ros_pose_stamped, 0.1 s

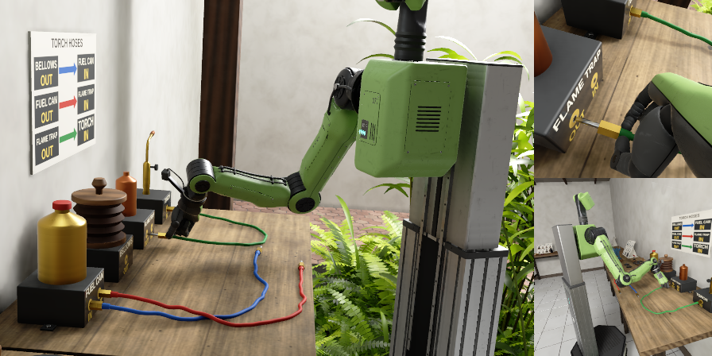R 467 -417 20, 44 5 -90, -39 -89 -24, 1, tips 18 34 106, 19 56 108, 7 45 62, -10 43 55. Base. Camera 797 1241 558, -33 -92 -21, -94 33 6
pose: {position: {x: 0.4671, y: -0.4174, z: 0.0205}, orientation: {x: -0.948, y: 0.223, z: -0.213, w: 0.074}}
gripper: {position: 0.0013}
thumb: {thumb_x: 0.0175, thumb_y: 0.0341, thumb_z: 0.1064}
index: {index_x: 0.0186, index_y: 0.0557, index_z: 0.1081}
middle: {middle_x: 0.0067, middle_y: 0.0451, middle_z: 0.0620}
ring: {ring_x: -0.0099, ring_y: 0.0428, ring_z: 0.0551}
base: {forward: 0.0000, left: 0.0000, turn_left: 0.000}

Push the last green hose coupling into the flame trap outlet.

pose: {position: {x: 0.4725, y: -0.4194, z: 0.0213}, orientation: {x: -0.948, y: 0.223, z: -0.214, w: 0.074}}
gripper: {position: 0.0000}
thumb: {thumb_x: 0.0187, thumb_y: 0.0407, thumb_z: 0.1028}
index: {index_x: 0.0196, index_y: 0.0490, index_z: 0.1045}
middle: {middle_x: 0.0066, middle_y: 0.0451, middle_z: 0.0619}
ring: {ring_x: -0.0099, ring_y: 0.0427, ring_z: 0.0554}
